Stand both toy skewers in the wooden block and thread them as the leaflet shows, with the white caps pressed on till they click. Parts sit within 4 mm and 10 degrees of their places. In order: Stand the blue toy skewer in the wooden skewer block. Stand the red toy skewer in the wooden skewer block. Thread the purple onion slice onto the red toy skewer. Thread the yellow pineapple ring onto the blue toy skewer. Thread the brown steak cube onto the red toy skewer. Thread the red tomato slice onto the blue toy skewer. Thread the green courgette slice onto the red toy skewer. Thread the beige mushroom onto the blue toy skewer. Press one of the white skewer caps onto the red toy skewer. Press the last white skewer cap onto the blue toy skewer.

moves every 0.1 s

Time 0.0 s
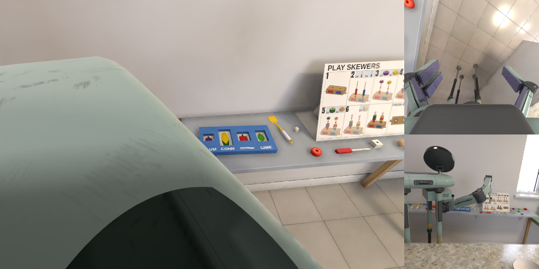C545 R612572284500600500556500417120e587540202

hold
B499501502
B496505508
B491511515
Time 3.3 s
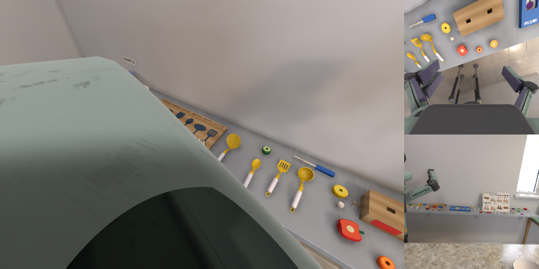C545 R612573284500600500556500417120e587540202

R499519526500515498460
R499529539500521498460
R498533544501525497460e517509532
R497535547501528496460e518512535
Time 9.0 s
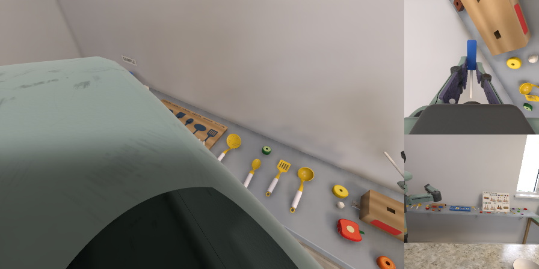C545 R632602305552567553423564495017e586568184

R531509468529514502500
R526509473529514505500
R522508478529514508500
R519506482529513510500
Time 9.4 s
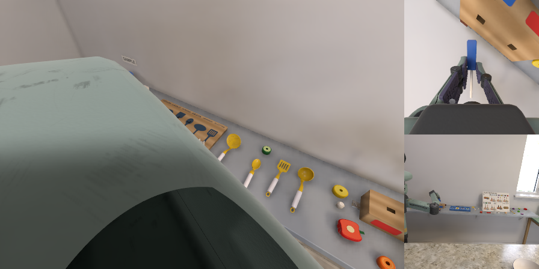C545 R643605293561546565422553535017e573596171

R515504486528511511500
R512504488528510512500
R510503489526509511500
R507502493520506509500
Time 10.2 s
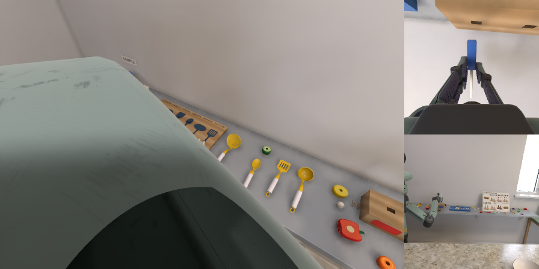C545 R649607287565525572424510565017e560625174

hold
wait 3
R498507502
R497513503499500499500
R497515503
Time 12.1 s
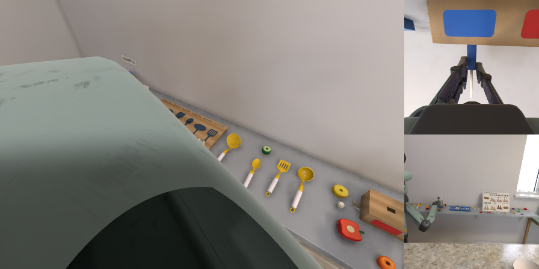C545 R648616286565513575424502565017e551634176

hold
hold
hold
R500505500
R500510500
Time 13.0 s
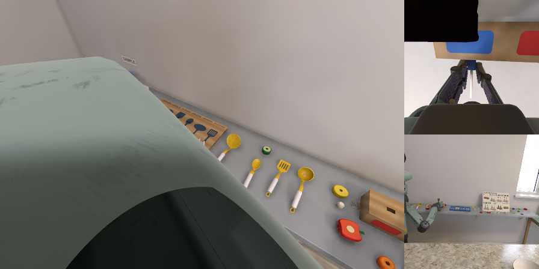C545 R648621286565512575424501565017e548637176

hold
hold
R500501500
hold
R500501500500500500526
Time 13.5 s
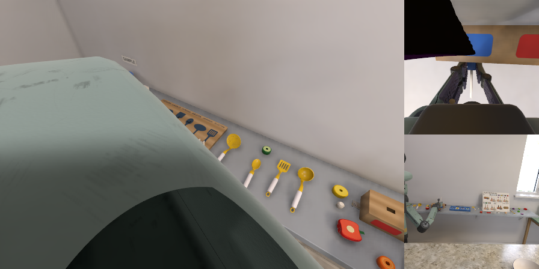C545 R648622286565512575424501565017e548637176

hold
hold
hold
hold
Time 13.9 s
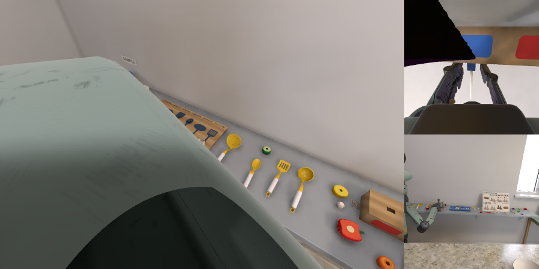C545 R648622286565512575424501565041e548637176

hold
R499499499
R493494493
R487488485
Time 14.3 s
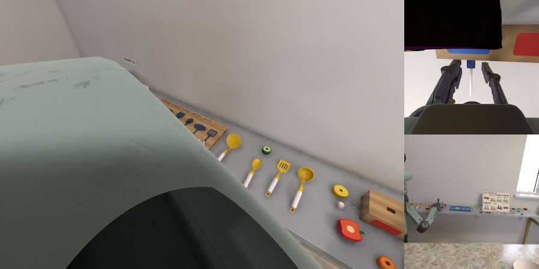C545 R646621284565512575424501565043e547637176

R483483480500500501500
R483483479500500504500e487479478
R483485480499501514500
R484488481498502524500
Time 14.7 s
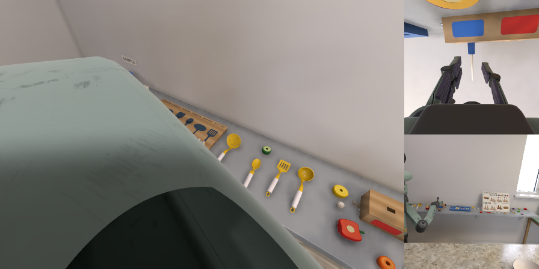C545 R639614275564521574426492566043e541629168

R485491484497504529500
R487494485496506531500e518460485
R487496486496507532500e521457487
R487498487496509531500e521457490
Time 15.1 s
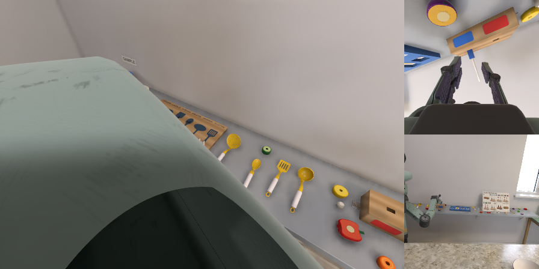C545 R634612269554550567441466573043e547615162

R487502488496511529500e520462495
R487503488495512529500e520461497
R487505488494514529500
R486506488494515528500
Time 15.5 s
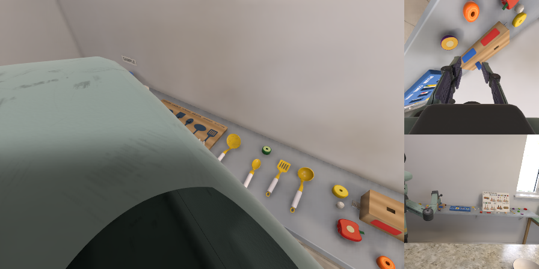C545 R628613264540574554472453584043e555599160

R485507488493516527500
R483507487492517526500
R482505486490518525500
R481504485489519524500
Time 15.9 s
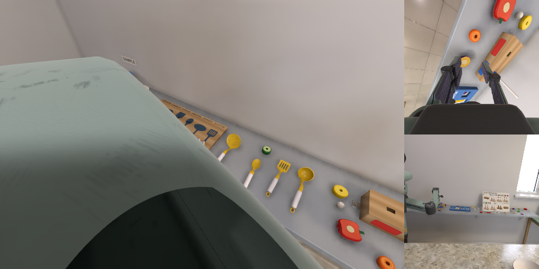C545 R621616259522590537511460591043e561586161

R480502484488519523500
R478501483488520521500
R476499481487520520500
R477497482486519519500
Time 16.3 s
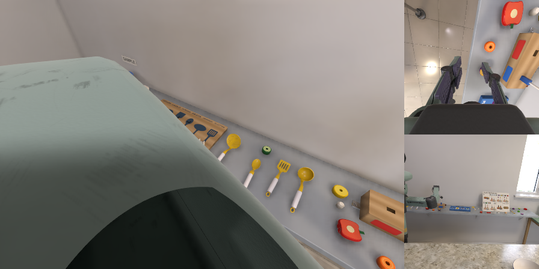C545 R612616251501598517545484588043e565573164

R481497485488516515500
R486498489491511510500
R492499494495506505500
R497499498
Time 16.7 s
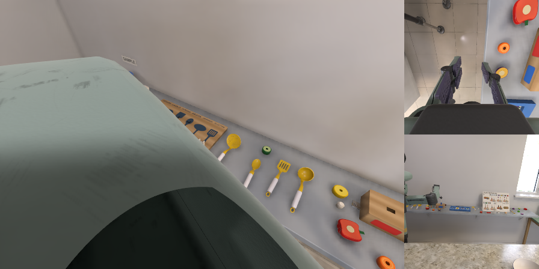C545 R607615248491599507558500582043e566565166

R500500500499500501500
hold
hold
hold
B501498500
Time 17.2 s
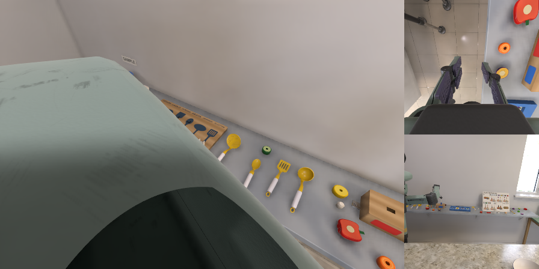C545 R607615247490599506558501582043e567565166

B502496500
B504493500
B505491500
B506488500
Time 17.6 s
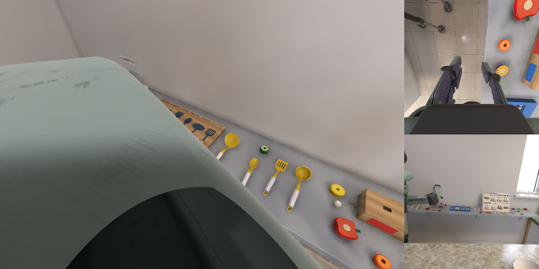C545 R607615247490599506558501582043e567565166

B507485500
B509482500
B511479500
B512477500
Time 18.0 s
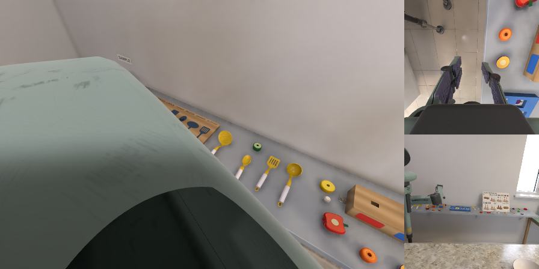C545 R607615247490599506558500582043e567565166

B513475500
B514473500
B516470500
B517467500
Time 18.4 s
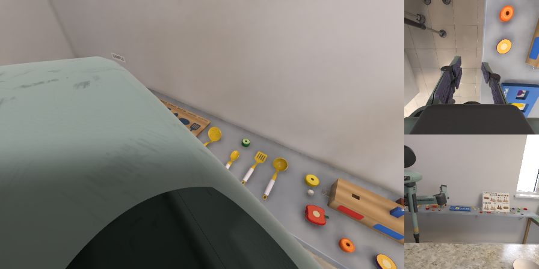C545 R607615247490599506558500582043e567565166

B518465500
B518464500
B519463500
B521460500
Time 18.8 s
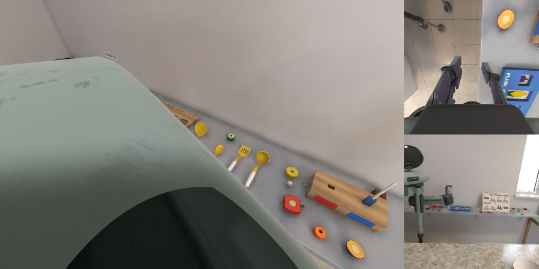C545 R607615247490599506558501582043e567565166

B522458500
B522456501
B522456501
B523455500
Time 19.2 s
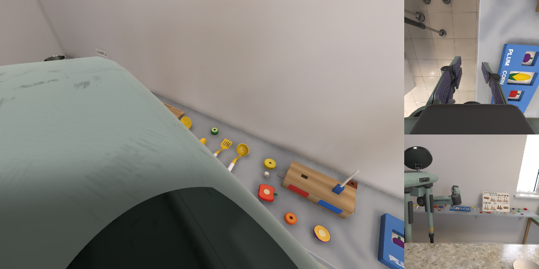C545 R607615247490599506558501582043e567565166

B524454500
B525453500
B525452500
B525451500
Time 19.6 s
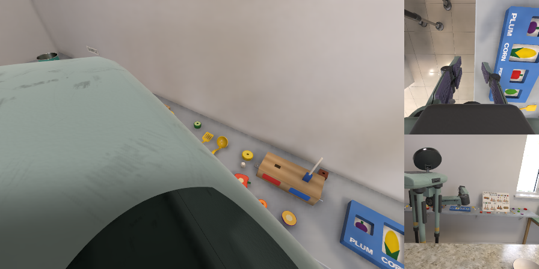C545 R607615247490599506558500582043e567565166

B525452500
B525451500
B525452500
B525451500
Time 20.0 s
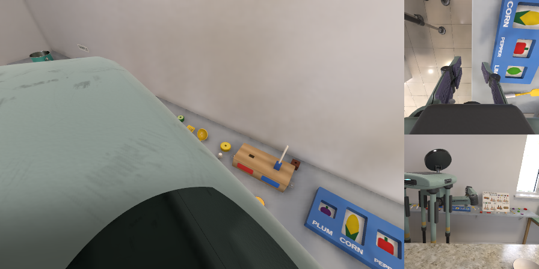C545 R607615247490599506558501582043e567565166

B525452500
B525451500
B524453501
B524454501
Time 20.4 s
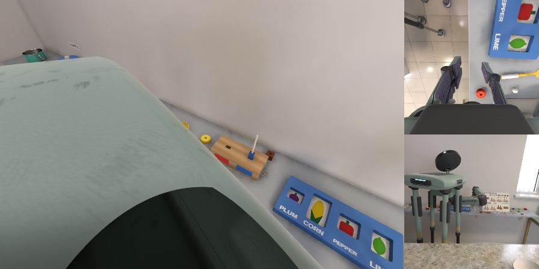C545 R607615248490599506558501582043e567565166

B523455500
B523455500
B522457500
B522458500
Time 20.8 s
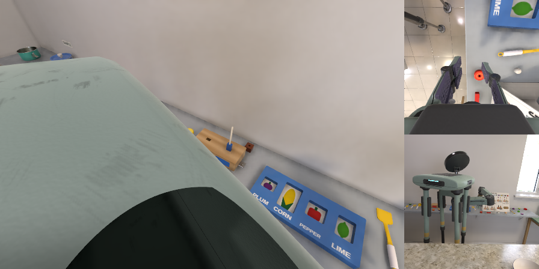C545 R607615248490599506558500582043e567565167

B520460500
B520461500
B518464500
B518466500
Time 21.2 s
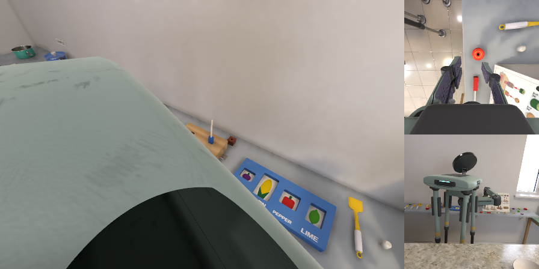C545 R607615248490599506558501582043e567565166

B517468500
B516469500
B514472500
B513475500
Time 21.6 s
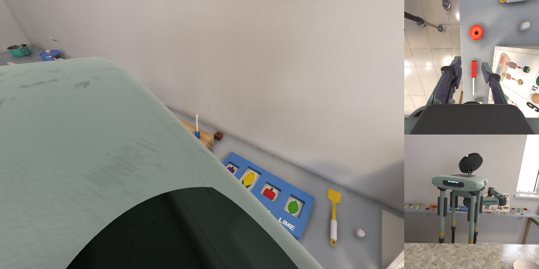C545 R607615248490599506558501582043e567565166

B512477500
B511479500
B509482500
B508484500
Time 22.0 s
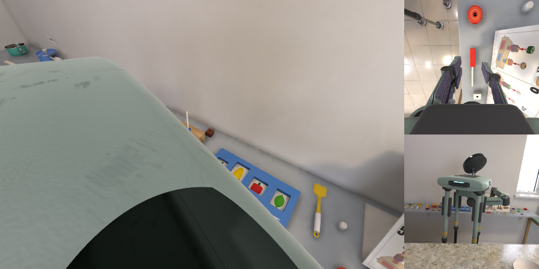C545 R607615248490599506558501582043e567565166

B506488500
B505490500
B504493500
hold
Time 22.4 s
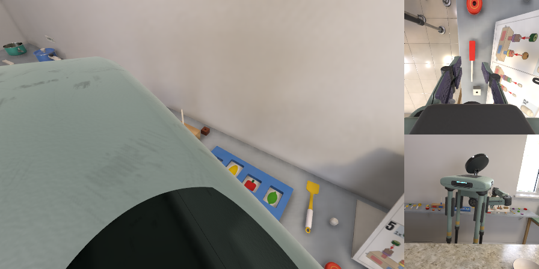C545 R607615247490599506558500582043e567565166

B501499500
hold
hold
hold
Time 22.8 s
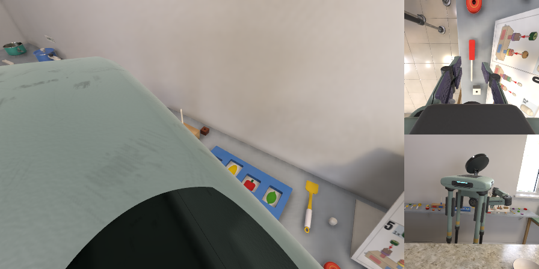C545 R607615248490599506558501582043e567565166

hold
hold
hold
R500511500500500500486
R499523500
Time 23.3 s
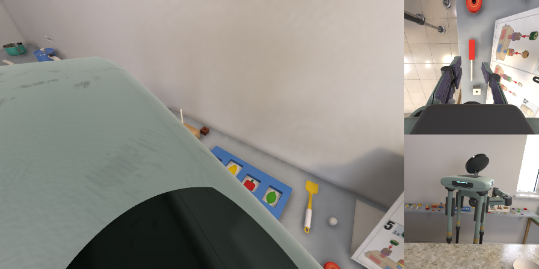C545 R607616247490599506558501582043e567565166

R499530500
R500531500501501500500
R500527501
R500524500
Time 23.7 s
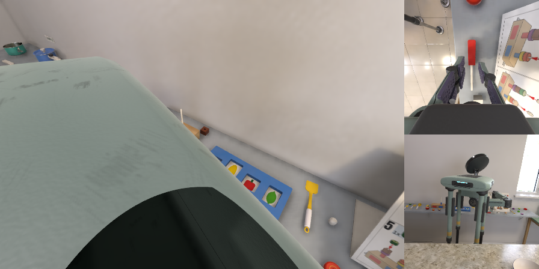C545 R606629248490599507558500581029e567571165

R500518500
R500513500
R500506500
R500502500
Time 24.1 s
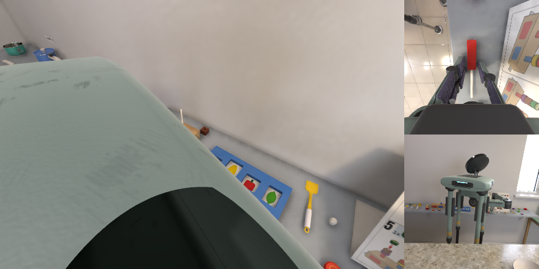C545 R606634248490599507558500581029e567574165

hold
hold
R500501500500500500471
hold
hold
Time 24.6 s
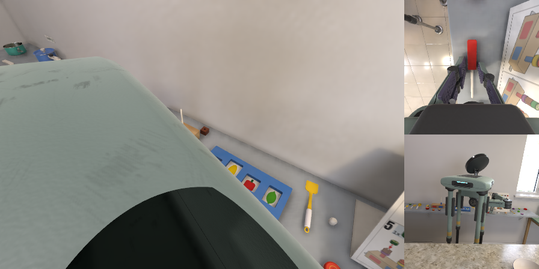C545 R606634248490599507558500581023e567574165

hold
R500500500
hold
hold
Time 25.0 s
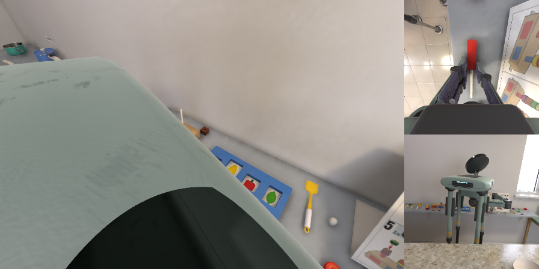C545 R606634248490599507558500581017e567574165

hold
R500493500
R500481500
R500474500
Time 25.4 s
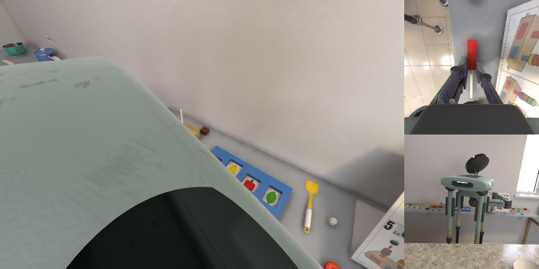C545 R606631248490599507558500581017e567572165

R499473501500499500500
R494479507499497501500e505493504
R485483517498495502500e512491510
R474487528498492502500e518490516
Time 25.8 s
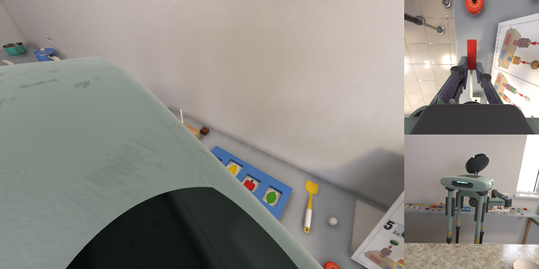C545 R604622251489599506555501583017e569568167

R466489536498489503500
R461491541499487503500
R459493543499486503500
R458494543500486503500
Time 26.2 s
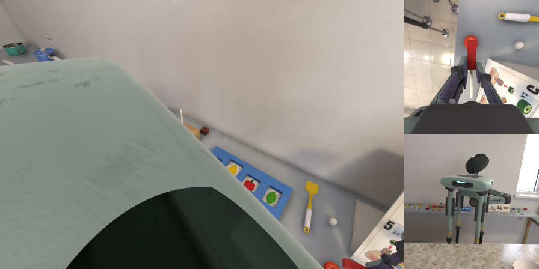C545 R589618267486599501540505592017e579563178

R458495542500487503500
R457495542501487503500e529495542
R457495542501486502500e529496546
R457495541502486502500
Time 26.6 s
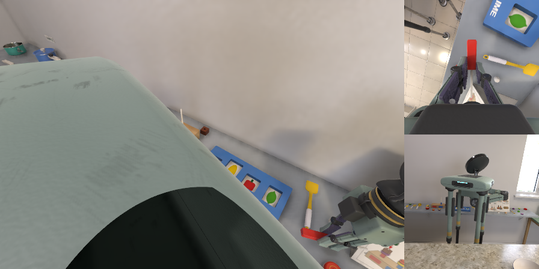C545 R571616284483598498522506597017e591559195

R457495541503486501500
R456496540504486501500
R456496540505486500500
R455495539505485499500e511492560
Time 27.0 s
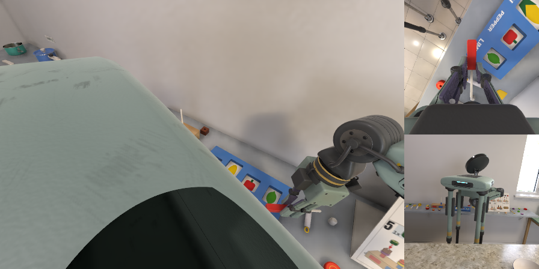C545 R553614300483598498501502600017e599555218

R455494539506485498500e506490561
R453494539507485497500e501489563
R454494537508486496500e495486560
R454493536509485494500e492494564
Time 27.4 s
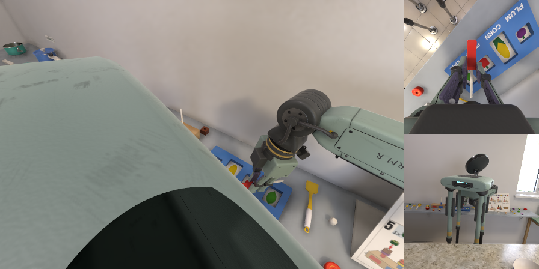C545 R535611315488599503480495598017e600550244

R452493536510485492500e488498569
R453494536511485491500e483503570
R452493535511485490500e475499569
R452493535511485489500e468499568
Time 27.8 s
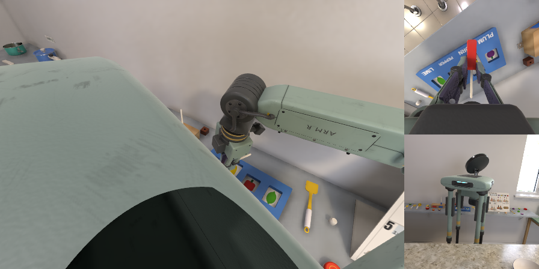C545 R515609330498599515458486590017e593549273

R452492535512485487500e460499567
R453493535513486485500e454501564
R453493536514486483500e446492557
R453493538514487481500e437491554
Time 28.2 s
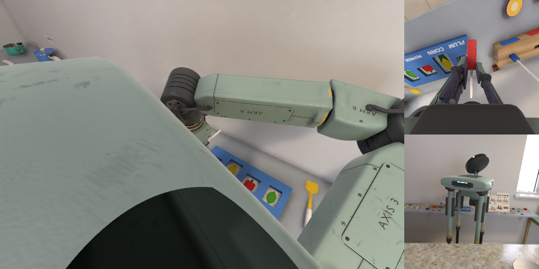C545 R495606344514594532438483576017e574548299

R455493539514488479500e433492547
R457496541515489478500e429492539
R458497544516490476500
R462498547518492475500
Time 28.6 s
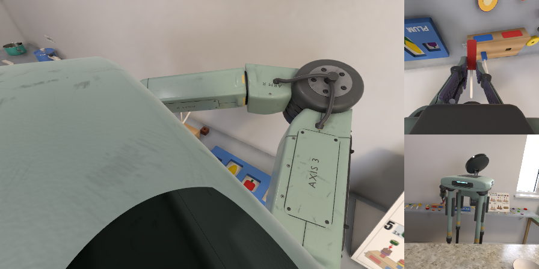C545 R477604361534578552423492563017e545544316

R467500549518494475500
R472503552519496475500
R476505554520497476500
R481505550519498479500
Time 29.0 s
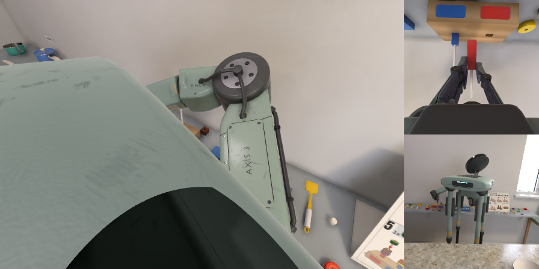C545 R465605382553547571418505558017e516546322

R489505539515499484500
R496503525510499490500
R500502512505499495500
hold
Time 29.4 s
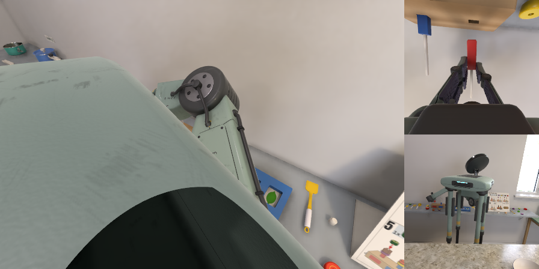C545 R461606393558526577419509558017e504551324

hold
hold
hold
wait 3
R500507500500499500500
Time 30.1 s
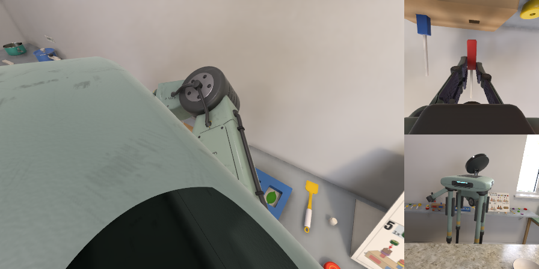C545 R461606393558526577419509558017e505551324

R500514500500497500500
R500516500
R500513500
R499509500
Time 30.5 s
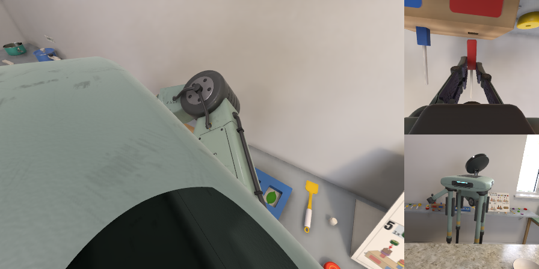C545 R461612393556526579417509556017e505554325

R500507500
R500504501
R500502502
R500501503
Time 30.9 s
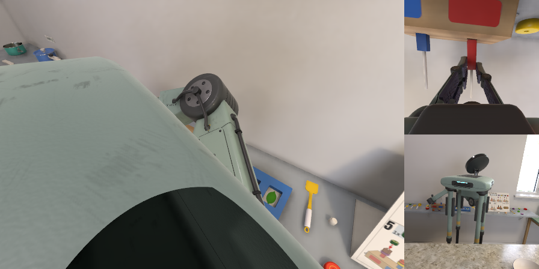C545 R461614393556526579417509556017e504556325

R500501502501500500500
R500502499505500500500
R500504496510499499500
R500506494512499499500
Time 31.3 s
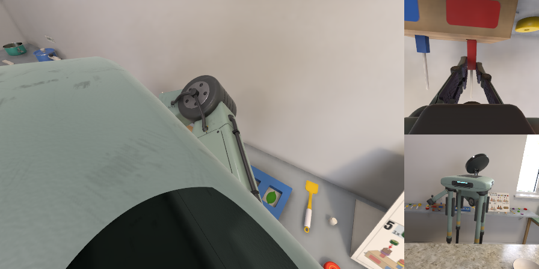C545 R461614393556521580417506556017e503557325

R500508494511499500500
R500506497507500500500
R500502499503500500500
hold
